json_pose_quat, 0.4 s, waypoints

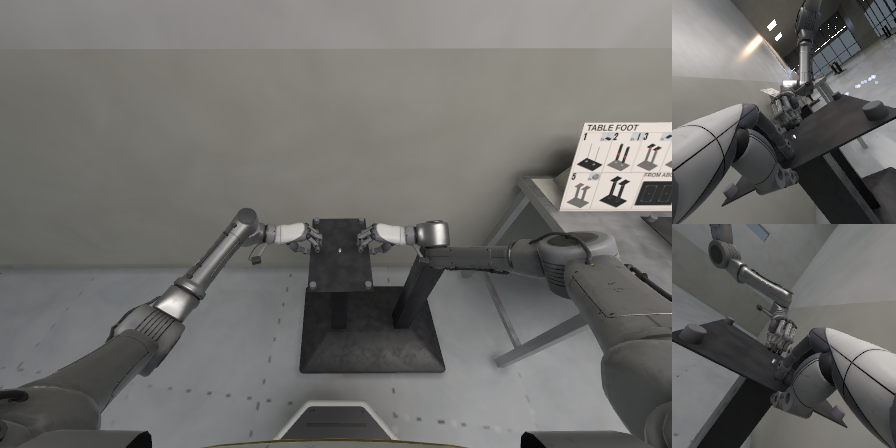R 631 -92 720, 9 58 -81, 13 80 59, 16, tips 15 26 134, 24 58 134, 6 59 133, -11 55 131. L 630 68 723, 9 -55 -83, -13 82 -56, 14, tips 14 -23 135, 23 -52 133, 7 -55 133, -11 -55 131. Base. Head 0 48. Camera 137 0 1402, 67 0 -75, 0 -100 0
{"right": {"position": [0.631, -0.092, 0.720], "rotation": [0.020, 0.076, 0.948, 0.309], "gripper": 0.016, "thumb": [0.015, 0.026, 0.134], "index": [0.024, 0.058, 0.134], "middle": [0.006, 0.059, 0.133], "ring": [-0.011, 0.055, 0.131]}, "left": {"position": [0.630, 0.068, 0.723], "rotation": [0.023, -0.076, 0.953, -0.293], "gripper": 0.014, "thumb": [0.014, -0.023, 0.135], "index": [0.023, -0.052, 0.133], "middle": [0.007, -0.055, 0.133], "ring": [-0.011, -0.055, 0.131]}, "base": [0.000, 0.000, 0.000], "head": [0.001, 0.837]}

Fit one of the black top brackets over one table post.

{"right": {"position": [0.631, -0.088, 0.716], "rotation": [0.022, 0.076, 0.949, 0.306], "gripper": 0.001, "thumb": [0.013, 0.047, 0.129], "middle": [0.006, 0.057, 0.132]}, "left": {"position": [0.628, 0.064, 0.719], "rotation": [0.024, -0.076, 0.953, -0.291], "gripper": 0.000, "thumb": [0.017, -0.045, 0.130], "index": [0.023, -0.050, 0.132]}, "head": [-0.001, 0.836]}
